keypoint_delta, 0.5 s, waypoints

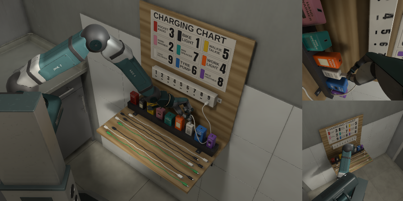R 178 998 976, 55 73 -40, 63 -5 78, 0, tips 17 42 124, 20 51 125, 6 45 63. Base. Camera 1989, 0 67 74, 100 0 0

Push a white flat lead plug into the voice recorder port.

R502510499497500498497501498t501514495i500485493m500500500
